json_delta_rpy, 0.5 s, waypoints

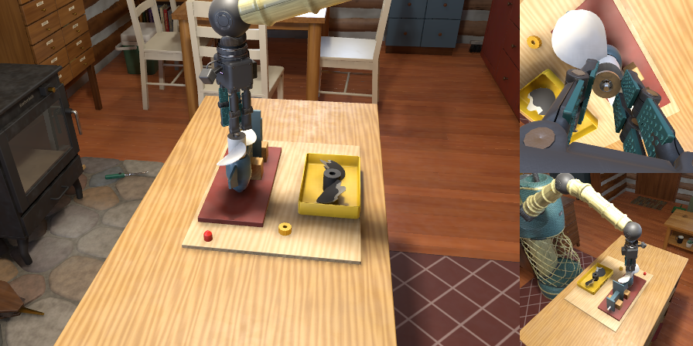R 923 -520 216, 0 0 -100, 35 -94 0, 30. Camera 1005 481 720, -11 -83 -54, -99 14 -2

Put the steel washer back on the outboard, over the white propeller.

{"arm": {"position": {"x": 0.0, "y": 0.1, "z": -20.0}, "rotation": {"roll": 0.2, "pitch": -0.1, "yaw": -0.5}, "grip": 0.00}}
